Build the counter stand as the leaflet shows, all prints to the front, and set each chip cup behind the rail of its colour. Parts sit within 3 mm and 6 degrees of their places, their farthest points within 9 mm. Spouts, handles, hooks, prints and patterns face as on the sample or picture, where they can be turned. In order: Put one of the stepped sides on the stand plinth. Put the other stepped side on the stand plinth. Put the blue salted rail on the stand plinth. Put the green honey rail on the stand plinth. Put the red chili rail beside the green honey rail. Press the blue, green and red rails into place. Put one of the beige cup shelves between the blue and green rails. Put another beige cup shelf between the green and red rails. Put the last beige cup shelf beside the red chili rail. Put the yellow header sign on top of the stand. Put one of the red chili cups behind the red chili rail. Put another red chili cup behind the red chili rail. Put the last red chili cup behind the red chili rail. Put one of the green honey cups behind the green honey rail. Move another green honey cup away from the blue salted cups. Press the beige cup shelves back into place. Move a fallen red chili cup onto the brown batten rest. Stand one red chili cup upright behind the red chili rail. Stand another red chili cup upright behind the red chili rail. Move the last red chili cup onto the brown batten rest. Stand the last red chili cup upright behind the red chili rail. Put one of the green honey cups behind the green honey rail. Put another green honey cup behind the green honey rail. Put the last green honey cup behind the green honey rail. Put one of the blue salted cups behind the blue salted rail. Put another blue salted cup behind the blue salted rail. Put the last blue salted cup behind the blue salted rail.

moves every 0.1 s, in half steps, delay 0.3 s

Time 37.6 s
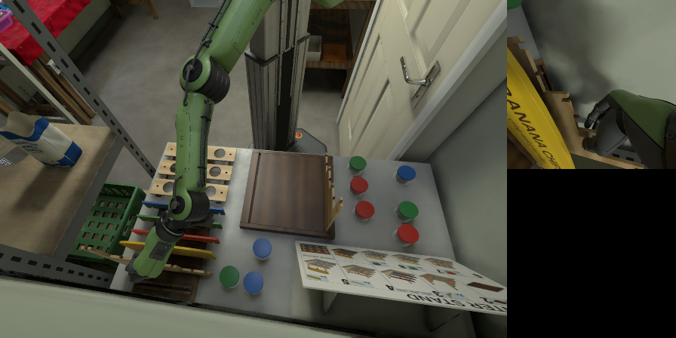C558 R422651283424564510487500401015t515532624i524562626m506562625r490540566e470588369

Rt500505500i500494500m500495500
Rt500505500i500493500m500495500
Rt500505500i500494500m500495500
Rt500500499i499498499m500494500
Rt501508497i498495497m499498498r500500499
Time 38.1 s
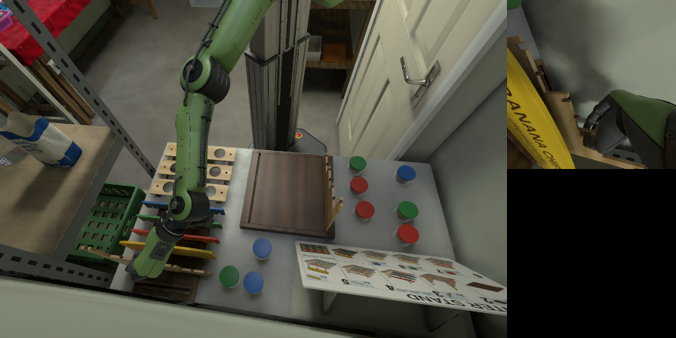C558 R422651283424564510487500401005t515536625i524556626m506557625r490540566e470588369

Rt502515495i498493497m499496497r500500497
Rt502522492i499493496m499495496
Rr500500497
Rt502519493i498492496r500500497
